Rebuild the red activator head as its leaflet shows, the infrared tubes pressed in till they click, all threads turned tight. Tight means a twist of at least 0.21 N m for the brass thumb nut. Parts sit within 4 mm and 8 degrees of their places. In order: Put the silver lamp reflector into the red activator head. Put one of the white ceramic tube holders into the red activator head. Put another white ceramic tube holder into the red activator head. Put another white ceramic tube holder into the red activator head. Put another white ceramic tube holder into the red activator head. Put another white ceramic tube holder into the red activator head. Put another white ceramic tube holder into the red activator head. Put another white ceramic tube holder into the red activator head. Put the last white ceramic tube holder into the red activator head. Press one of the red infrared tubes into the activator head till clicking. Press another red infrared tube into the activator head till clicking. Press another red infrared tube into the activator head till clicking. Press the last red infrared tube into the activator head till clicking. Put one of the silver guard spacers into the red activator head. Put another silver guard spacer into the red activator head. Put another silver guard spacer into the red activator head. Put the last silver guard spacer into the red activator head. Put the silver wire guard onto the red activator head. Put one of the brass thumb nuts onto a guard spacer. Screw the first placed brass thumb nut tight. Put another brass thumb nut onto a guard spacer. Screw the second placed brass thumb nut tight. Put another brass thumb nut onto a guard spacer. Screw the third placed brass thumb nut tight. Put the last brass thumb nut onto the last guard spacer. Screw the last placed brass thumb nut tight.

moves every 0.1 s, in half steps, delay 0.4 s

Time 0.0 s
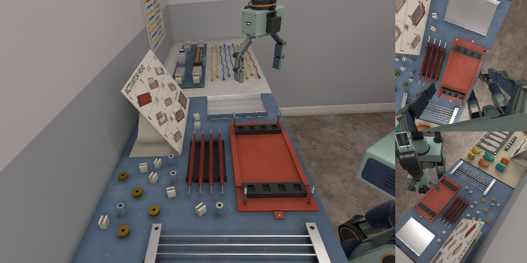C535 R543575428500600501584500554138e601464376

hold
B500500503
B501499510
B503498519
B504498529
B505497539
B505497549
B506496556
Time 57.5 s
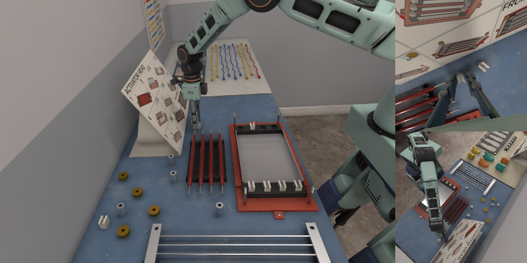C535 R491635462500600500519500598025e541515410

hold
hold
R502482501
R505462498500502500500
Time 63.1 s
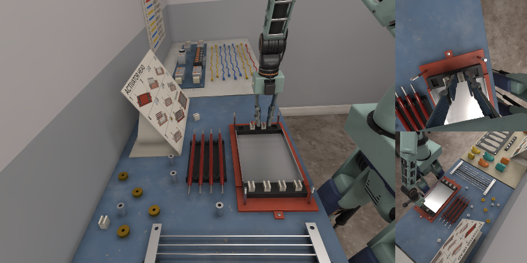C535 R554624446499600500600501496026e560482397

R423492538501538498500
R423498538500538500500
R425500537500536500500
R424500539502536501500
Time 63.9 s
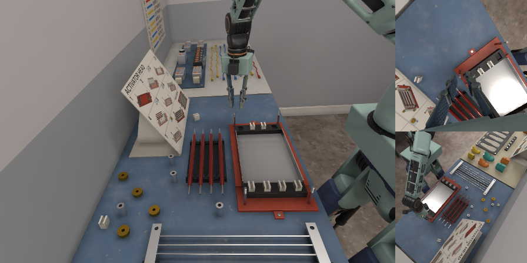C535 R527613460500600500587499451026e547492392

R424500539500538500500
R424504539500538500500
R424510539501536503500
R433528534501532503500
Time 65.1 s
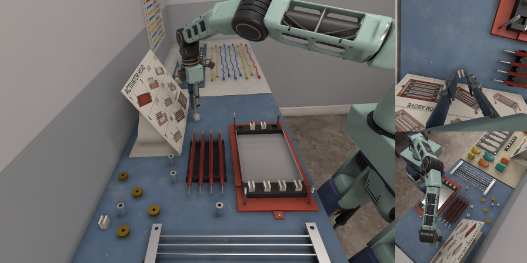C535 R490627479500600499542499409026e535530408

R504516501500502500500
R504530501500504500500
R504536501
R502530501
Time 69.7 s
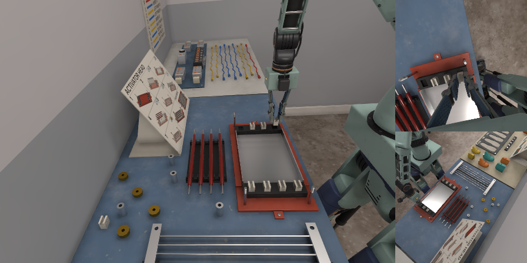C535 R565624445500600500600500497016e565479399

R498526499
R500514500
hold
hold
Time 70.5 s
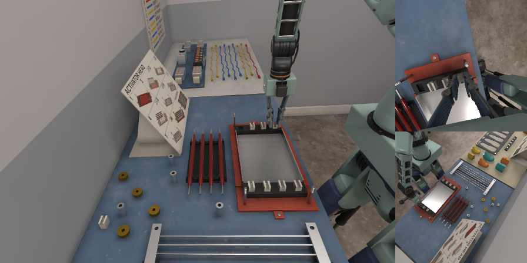C535 R565630446501600500600499496016e563483403

R500498500
R500484500
R495468496500498500500
R473462481501490503500
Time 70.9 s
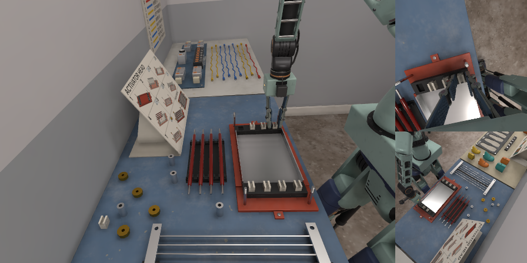C535 R565630446501600500600499496026e563483403

R448464462503482503500
R426476447505476504500
R416492441505472504500
R412500440505470504500
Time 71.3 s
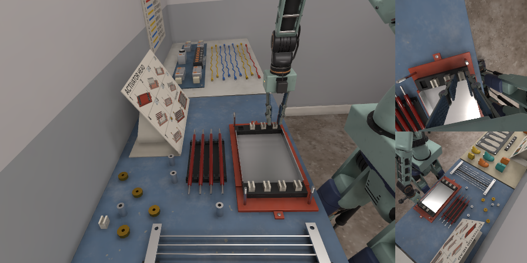C535 R562624444500600500600500499026e564479398

R412500440504470506500
R411498437504470506500
R411498437504470506503e480504451
R411500437506470507500
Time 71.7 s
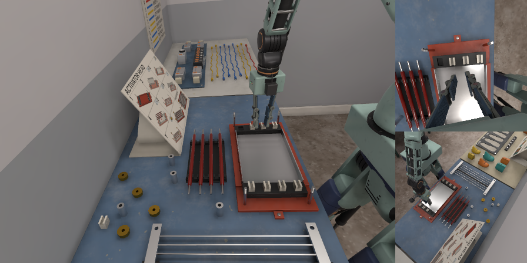C535 R545621432497600504598503519026e562476386

R411500437506472507500
R412498440504472506500
R410498439504470506500
R409500436504470506500
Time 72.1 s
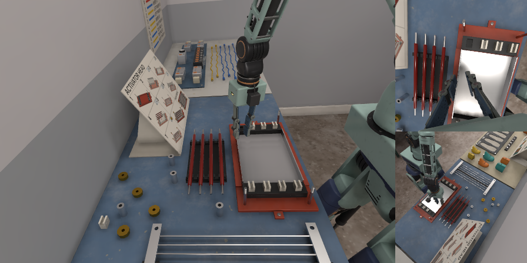C535 R528621420492600506592505539029e559476379

R411500437504470506500
R413500438506470507500
R413498438506470507503
R411498437504470506500
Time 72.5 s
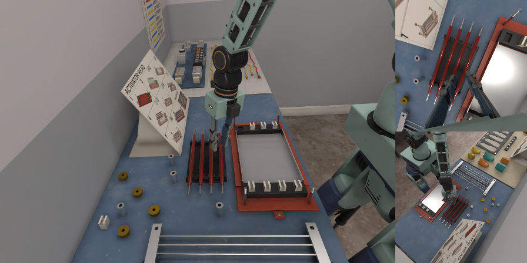C535 R508621406487599508581506558029e555479369

R409500436503470508500
R411500437505470509500
R410498439506470507500
R411498437504472506500
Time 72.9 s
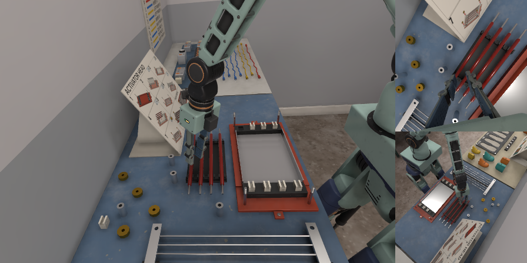C535 R486620391481598508563506577032e549485359

R413500438504470506500
R412500440506470507500
R409500436505470509500
R411500437503470508500
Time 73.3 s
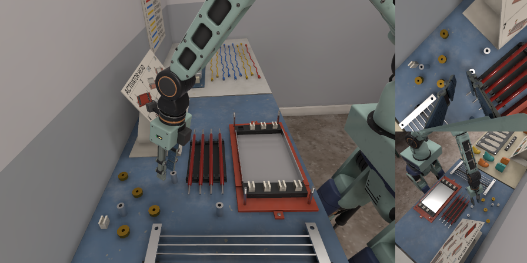C535 R466620377475597507544505589032e543492352

R412500440503470508503
R417508444506472507500
R426518447504476506500
R452528464502484505500
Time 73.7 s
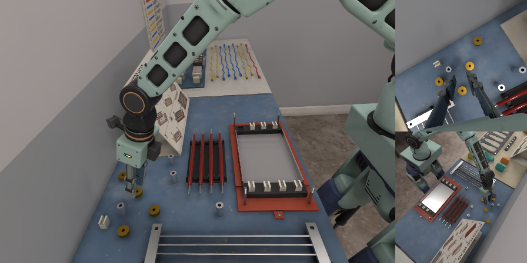C535 R449620365471596505526503597032e539499349

R476530484500492504500
R493520497e493518495
R497506501
hold
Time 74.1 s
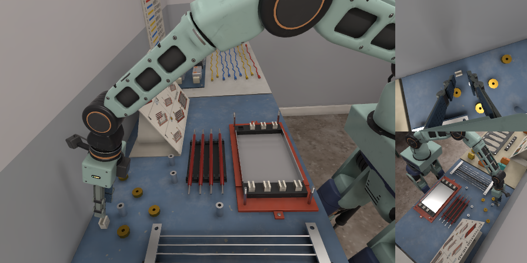C535 R431624352467594502505499600035e531514347

hold
hold
hold
hold
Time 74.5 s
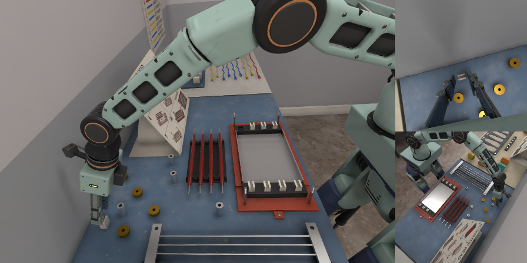C535 R430626352466594502504500600035e530517346

hold
R501500498
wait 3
R497514503500498500500
R495528502499496497500
R495536502
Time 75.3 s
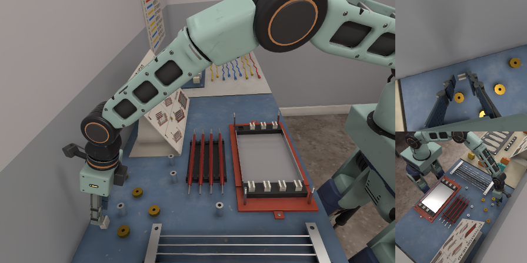C535 R430626351466594502504500600035e530517346

R497532501500498500500
R500520500
hold
hold
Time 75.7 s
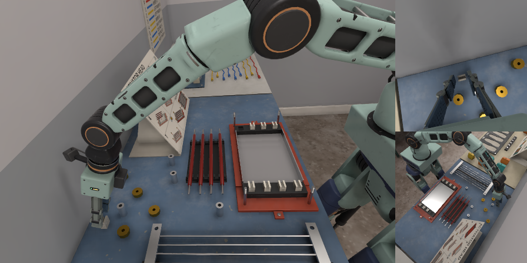C535 R429631352467594501503500600035e528521347

R500500500500500500479
hold
hold
hold
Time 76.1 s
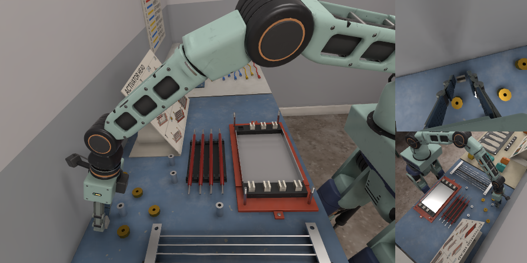C535 R429634352466594501502500600035e528522347

hold
hold
hold
hold
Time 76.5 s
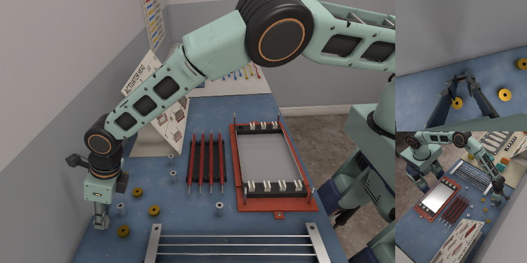C535 R429634352466594501502500600024e528522347

R500482500
R505462504
R517446522
R532444545
R549460567
R562480583
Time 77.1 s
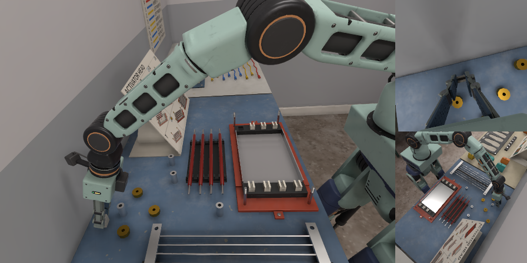C535 R430630352466594501502500600023e529519348

R566494588500502500500
R566498588
R566500588
R566500588
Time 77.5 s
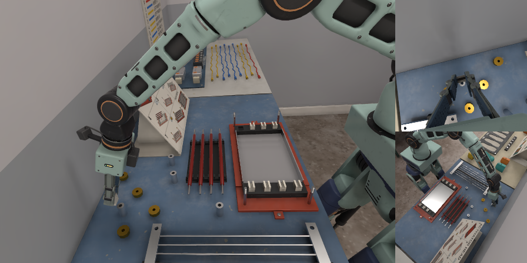C535 R440621366466594501502500600023e534504355

R568500589
R570500585499502497500
R572500580
R579502578
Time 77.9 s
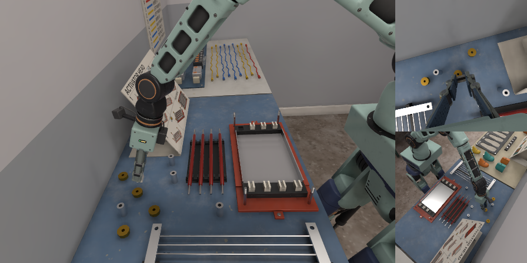C535 R454621385465594501503500600023e540494369

R585500574
R587500569
R588500565
R592500562
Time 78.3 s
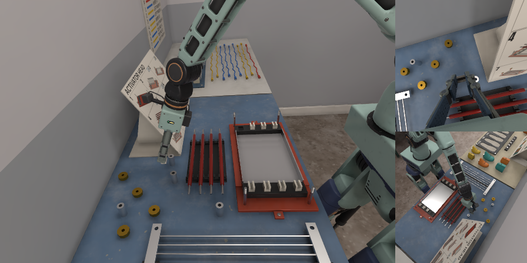C535 R471621403466594501504500600023e548488384

R592500562
R590500561
R592500560
R592500560
